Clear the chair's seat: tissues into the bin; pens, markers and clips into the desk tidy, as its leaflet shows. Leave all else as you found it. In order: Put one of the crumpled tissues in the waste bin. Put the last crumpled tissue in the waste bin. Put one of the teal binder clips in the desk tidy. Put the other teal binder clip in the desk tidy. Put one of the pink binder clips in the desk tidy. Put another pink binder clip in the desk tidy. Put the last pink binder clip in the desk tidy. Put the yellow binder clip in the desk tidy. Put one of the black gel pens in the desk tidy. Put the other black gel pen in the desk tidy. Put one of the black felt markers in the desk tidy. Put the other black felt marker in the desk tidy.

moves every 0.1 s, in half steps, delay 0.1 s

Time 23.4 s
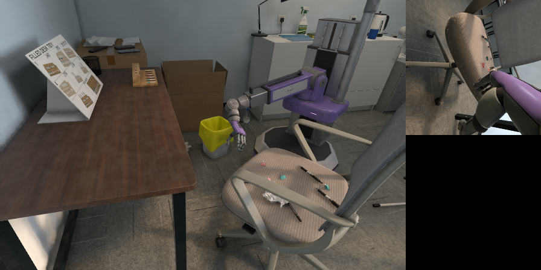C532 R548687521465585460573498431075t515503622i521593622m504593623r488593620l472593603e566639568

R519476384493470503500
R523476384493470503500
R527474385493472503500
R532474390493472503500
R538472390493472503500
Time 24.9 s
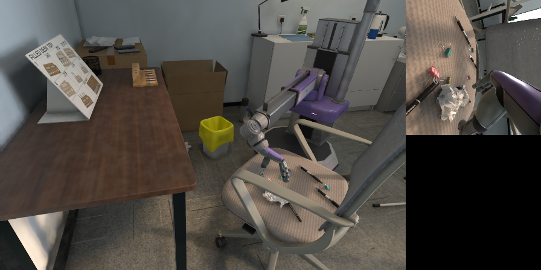C532 R579672440496577436600500495075t515503622i521593622m504593623r488593620l472593603e568629490

hold
hold
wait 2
R499496504
hold
hold
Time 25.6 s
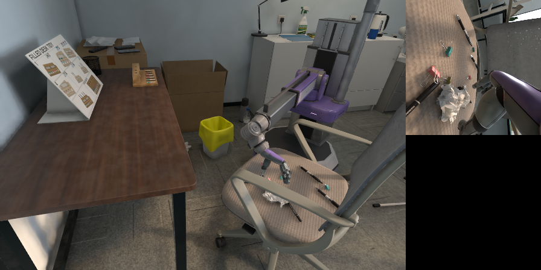C532 R579672440496577436600500495075t515503622i521593622m504593623r488593620l472593603e569629490

hold
R499516504
R499538506
R499548506498500500500
R499546506
R499542506
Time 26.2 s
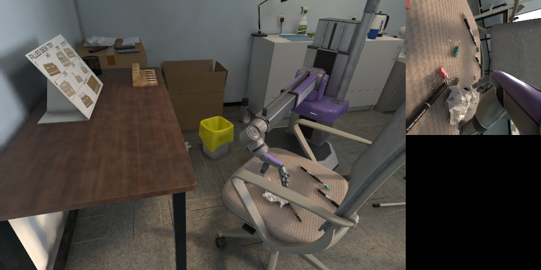C532 R579678440497577436600500495075t515503622i521593622m504593623r488593620l472593603e568636491

R501534504
R501520504
hold
hold
hold
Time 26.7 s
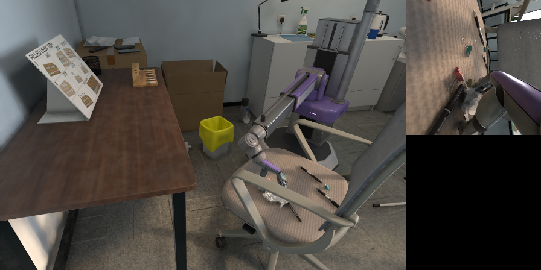C532 R579687441497576436600500495075t515503622i521593622m504593623r488593620l472593603e568643492

Rt500503500i500497501m500497500r500497500l501497501
Rt500504500i500495501m500495500r500496500l501496502
Rt500504500i500495501r500496500
Rt500504500i500495500m500495500r500496500l500497501
Ri500495500m500495500r500496500l500496501
Rt500502500i500495500m500495500r500496500
